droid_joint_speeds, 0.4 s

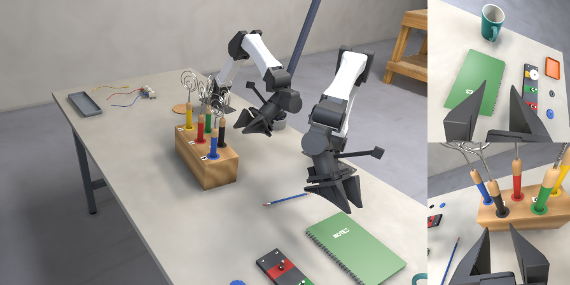R joints 73 34 78 52 144 -105, 351 99 154, 82 -9 -56, -14 -99 -6, 42. L joints -15 6 109 39 123 -117, 411 527 150, 20 62 -76, 98 -12 16, 50. Camera 1074 694 676, -60 -60 -53, -73 69 5

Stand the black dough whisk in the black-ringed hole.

[0.16, -0.21, 0.19, -0.04, -0.12, 0.08, 0.44, 0.00, 0.00, 0.00, 0.00, 0.00, 0.00, 0.34]
